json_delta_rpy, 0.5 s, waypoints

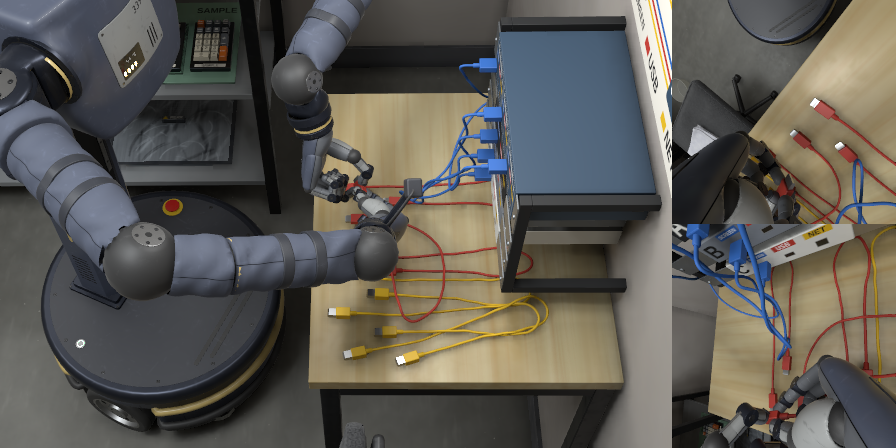R 503 -10 103, -78 55 -30, 56 40 -72, 0, tips 15 40 124, 18 58 126, 6 44 73, -10 40 65, -21 39 58. L 500 0 97, 85 3 -52, 48 37 80, 5, tips 18 -33 106, 18 -60 107, 7 -45 63, -10 -43 56, -22 -42 51. Camera 886 -827 1394, -26 49 -84, 90 43 -3

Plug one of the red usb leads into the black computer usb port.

{"right": {"position": {"x": -0.6, "y": 0.9, "z": 0.9}, "rotation": {"roll": 0.2, "pitch": 0.1, "yaw": 0.0}, "thumb": {"thumb_x": 3.9, "thumb_y": 33.7, "thumb_z": -17.9}, "index": {"index_x": 4.7, "index_y": -36.5, "index_z": -20.0}, "middle": {"middle_x": 0.0, "middle_y": 0.2, "middle_z": -5.7}, "ring": {"ring_x": 0.1, "ring_y": 0.0, "ring_z": -5.4}, "little": {"little_x": 0.0, "little_y": 0.0, "little_z": -3.6}}, "left": {"position": {"x": 1.0, "y": -0.5, "z": -0.1}, "grip": 0.09, "thumb": {"thumb_x": -0.1, "thumb_y": 3.6, "thumb_z": 0.5}, "index": {"index_x": -0.1, "index_y": -3.1, "index_z": -0.1}, "middle": {"middle_x": 0.0, "middle_y": 0.8, "middle_z": 0.6}, "ring": {"ring_x": -0.3, "ring_y": 0.5, "ring_z": 0.6}, "little": {"little_x": 0.7, "little_y": 0.8, "little_z": 0.6}}}
